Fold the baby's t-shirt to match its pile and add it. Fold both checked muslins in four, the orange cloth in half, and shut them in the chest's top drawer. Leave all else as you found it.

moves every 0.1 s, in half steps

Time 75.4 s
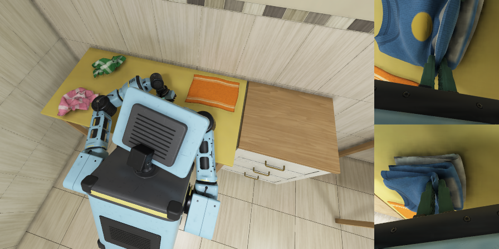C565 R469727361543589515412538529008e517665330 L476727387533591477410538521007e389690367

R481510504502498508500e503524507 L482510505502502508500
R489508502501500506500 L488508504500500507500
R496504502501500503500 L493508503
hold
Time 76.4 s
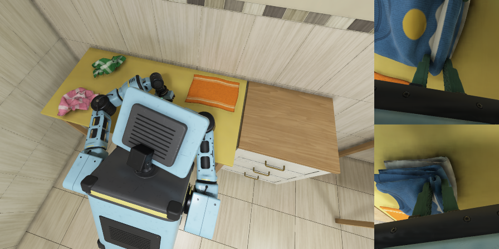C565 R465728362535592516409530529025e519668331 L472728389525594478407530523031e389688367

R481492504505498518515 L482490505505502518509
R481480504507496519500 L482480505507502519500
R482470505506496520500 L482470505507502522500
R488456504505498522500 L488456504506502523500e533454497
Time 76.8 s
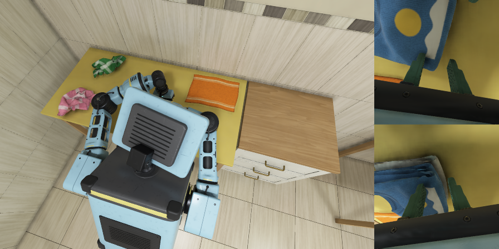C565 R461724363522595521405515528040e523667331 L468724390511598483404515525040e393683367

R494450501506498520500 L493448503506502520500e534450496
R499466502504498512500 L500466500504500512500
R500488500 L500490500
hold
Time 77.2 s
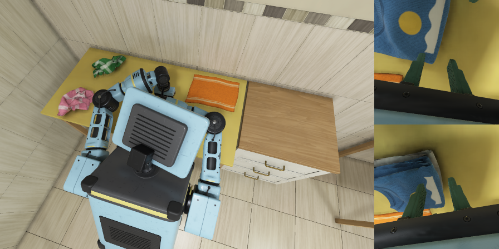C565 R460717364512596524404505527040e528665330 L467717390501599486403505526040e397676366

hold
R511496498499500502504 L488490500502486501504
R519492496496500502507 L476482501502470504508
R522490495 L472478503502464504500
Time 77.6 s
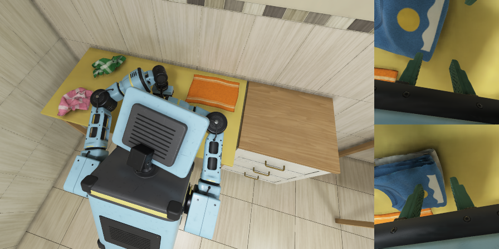C565 R462716363511597523404505527047e530665329 L464715390502599487401504515048e394675366

R523490494497500501503 L472480503502464504504
R525488495497500501500 L471480500503464502500
R524488496496500502504 L472480499503466502504
R522490495 L472480499502466504500e471484493
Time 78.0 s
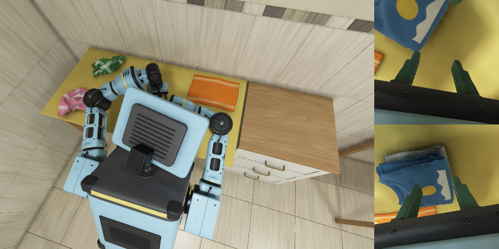C565 R467714362510597521404504527054e535664328 L458710390503599490401502488056e387673365

R523490494497500501503 L474482500502464504504e474480493
R525488495497500501500 L475480498502464504500
R524488496496500502503 L473480497502466504504
R523492494 L474484495502466504500
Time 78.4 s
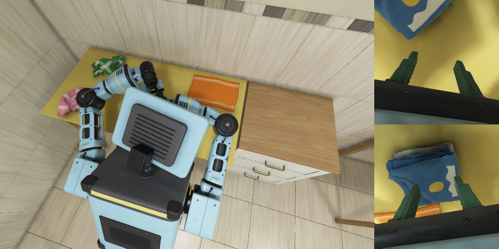C565 R473711361509598518404504526060e540664327 L452706390503600492408500461064e382669364

R523490494497500501504 L476482496503464502504
R524488496497500501500 L477482495502464504500
R524488496496500502503 L478484493502466504504
R523488494496500502500 L478484493502466504500e480482490
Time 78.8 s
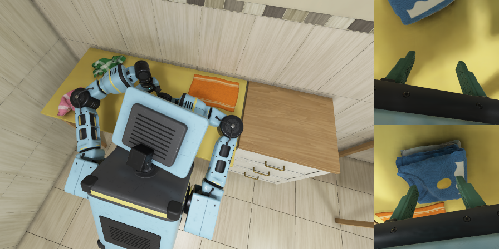C565 R478709360507598516404503526067e545664325 L447702389503600495422499438072e377667362

R523490494497502501503 L480484494502464504503
R524490496497500501500 L481484492503464502500
R524488496496500502504 L482486491503466502504
R523490494 L484486492502466504500
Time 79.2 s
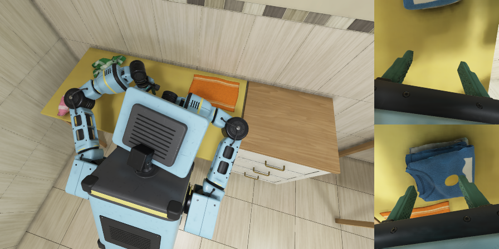C565 R483707359506599514404502526074e550664323 L443699387502600498441500419079e373664360

R525490495497500501503 L485486490502464504503
R524488496497500501500 L486486489502464504500
R522488495496500502503 L487486487501464503503e488482490
R523490494496500502500 L487486487500464500500
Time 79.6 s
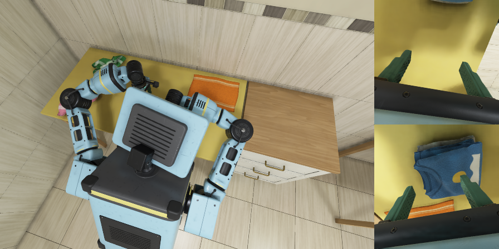C565 R488704358505599512404502526080e554664321 L440696384500600500466500406085e370661358

R525490495497500501504 L487486487500466500503
R522490495497500501500 L488488485500466500500
R522488495497500501503 L489488483500464500503
R525488495497500501500 L488488482500464500500
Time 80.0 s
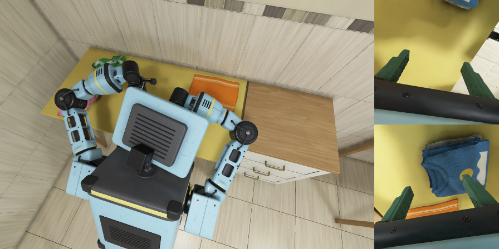C565 R493702357504599510404502526087e558664318 L437693381500600500492500400091e367659356

R525488495496500502503e516492486 L488488482499466502500
R524490496496500502500 L488488482499464502500e487484487
R522490495497500501504 L489488481500464500505
R523488494497500501500 L487488480500466500500
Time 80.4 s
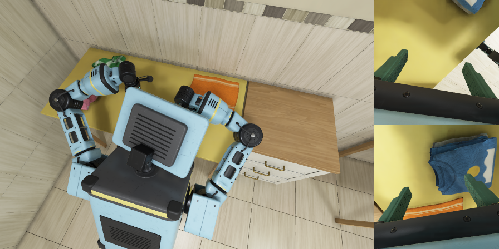C565 R499699356503600507403501526094e562663315 L435690377500600500520500402096e364656354

R523488494496500502503 L487490480500464500503
R525490495e517494485 L488490478500464500500
R524490496497500501503e513486484 L490490479500466500503
R522488495497500501500 L489490476500466500500
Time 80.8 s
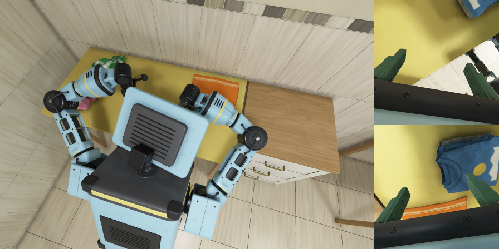C565 R504697354502600505403501526100e566661312 L432688372500600500545500411102e360654351

R523490494496500502504 L489490476500464500500
R525490495496500502500 L489492476499464502500
R524490496497502501503 L489490476499466502505
R522488495497500501500e511492486 L490490475500466500500
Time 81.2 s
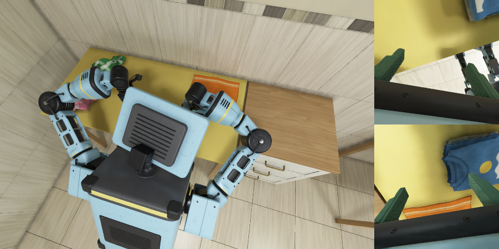C565 R509694353501600503404500527107e569661310 L430686367500600500568500427107e358652349

R523488494497500501503e511486483 L490492475500464500503e487500494
R525488495497500501500e513492484 L491494473500464500500e489502495
R522490495496500502500e510496488 L492494476500468500500
R514494497e507500493 L495496485500480500500
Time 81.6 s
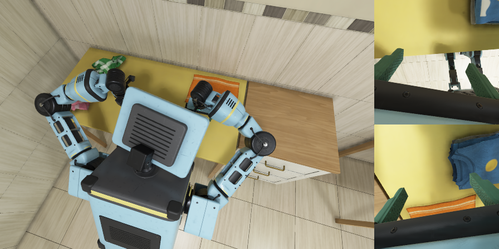C565 R514692352500600500404500526110e572660306 L428684361500600500585500447110e355652347

L499498494
hold
hold
hold
B500501500
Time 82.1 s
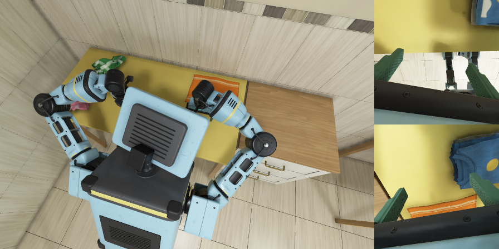C565 R515692352500600500404500526110e572660306 L428684360500600500586500450110e355652346

B500504500
B501507500
B501510500
B501512500
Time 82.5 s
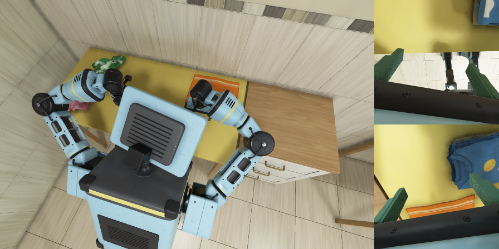C565 R512692353499600500404499526110e570660307 L425684361500600500586500449110e352652347

B501515500
B501517500
B502520500
B502523500
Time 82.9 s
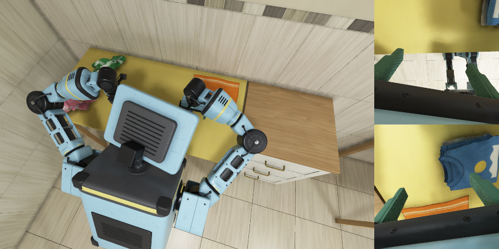C565 R505692355499600500404499526110e563660309 L418684364500600500586500449110e345652350

B502525500
B502527500
B502529500
B502530500
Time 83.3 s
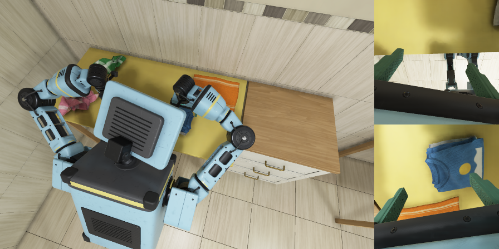C565 R494692359500600500404499526110e551660313 L407684368500600500586500449110e334652354

B503532501
B503533501
B503535500
B503537500
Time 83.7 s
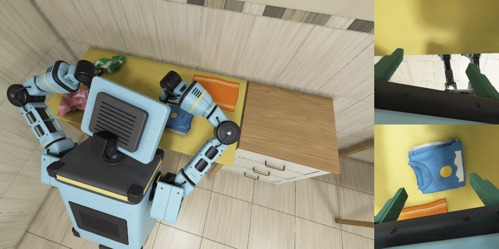C565 R480692365499600500404499526110e538660319 L393684373500600500586500450110e320652359

B503538500
B503538500
B503538500
B503539500
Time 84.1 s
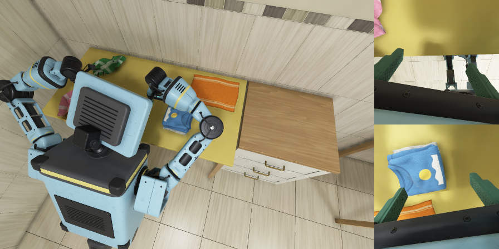C565 R464692370500600500404500526110e522660324 L377684379500600500586500450110e304652364

B503540500
B503539500
B503539500
B503539500
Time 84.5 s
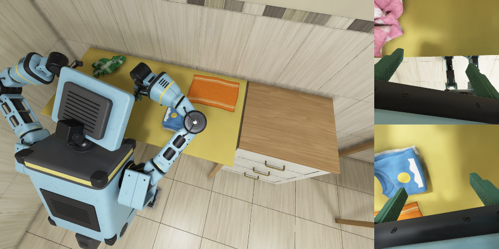C565 R448692376500600500404500526110e505660330 L361684385500600500586500450110e288652370

B503538501
B503537501
B503536500
B503535500
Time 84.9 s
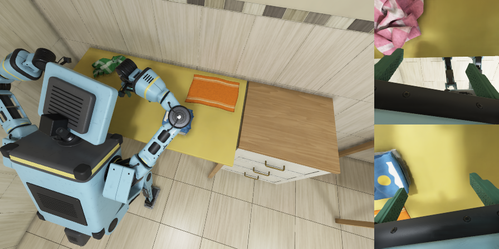C565 R432692382500600500403500526110e490660336 L345684390500600500586500450110e272652376

B503534500
B503532500
B502530500
B502528500
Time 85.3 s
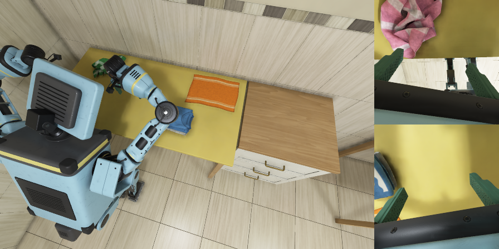C565 R418692387500600500403500526110e476660341 L331684395500600500586500450110e259652381

L501500498 B502527500
B502525500
B502522500
B502520500
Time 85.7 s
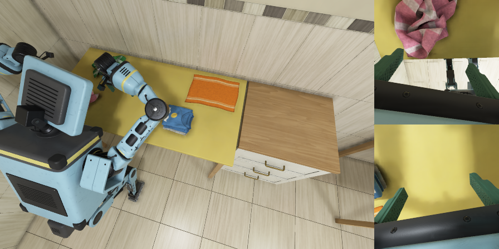C565 R408692391500600500403500526110e466660345 L320684399500600500586500450110e248652384

B501517500
B501515500
B501512500
B501509500
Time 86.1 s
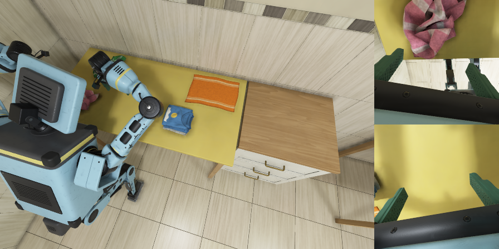C565 R401692393500600500403500526110e459660347 L314684401500600500586500450110e242652387

B500507500
hold
hold
hold
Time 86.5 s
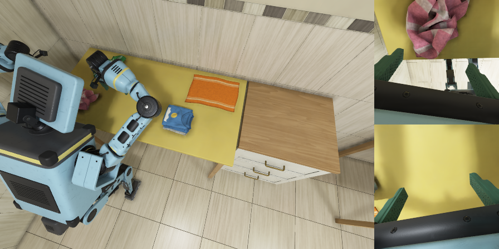C565 R400692393500600500403500526110e457660347 L312684401500600500586500450110e240652387

hold
hold
hold
hold
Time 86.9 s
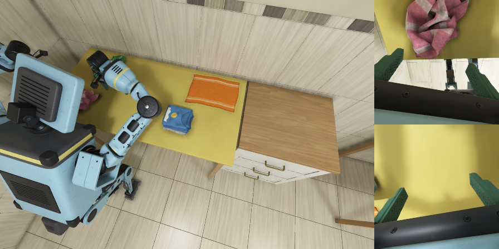C565 R400692393500600500403500526110e458660347 L313684401500600500586500450110e240652387

hold
R463502521500508500492 L479514491500494500492e481522500
R422506543500516500484 L459528483500488500485e461538494
R406510549501518498500 L449534483500488500500
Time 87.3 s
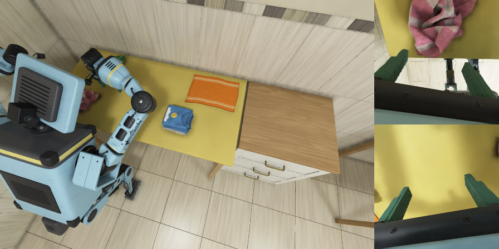C565 R389693399500600500406500533094e451658353 L307688399500600500589500455095e236656387

R414512544501518498492 L454534482500488500492
R423518541500520500500 L461536479500488500500
R429522540500520500492 L463538481500486500492
R430526538502518501500 L465540484500486500500
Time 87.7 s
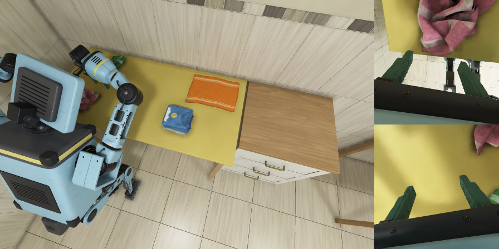C565 R372697408500600499412501547078e434658363 L298697395500600501593500464079e226662382

R431528536502518501491e436504525 L468542484499488502493
R438532534502518501500e437506524 L473542483499488502500
R442534531502518501492e442510520 L475542484500488500494
R444536531500518500500 L477544485500488500500
